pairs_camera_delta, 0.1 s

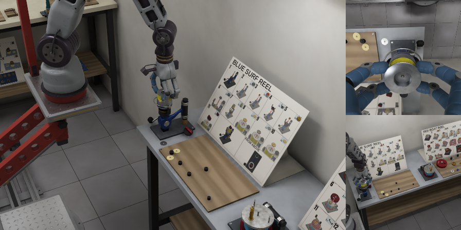R -31 -72 1749, -1 82 58, -47 -52 72, 39, tips 19 -29 130, 18 27 131, -18 26 131, -18 -28 130. Base. Camera 1105, 1 -82 -58

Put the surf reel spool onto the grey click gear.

position x=-1 y=+5 z=+3 grip=-15 thumb thumb_x=+0 thumb_y=+7 thumb_z=-3 index index_x=+1 index_y=-12 index_z=-4 middle middle_x=+1 middle_y=-12 middle_z=-5 ring ring_x=+1 ring_y=+14 ring_z=-6
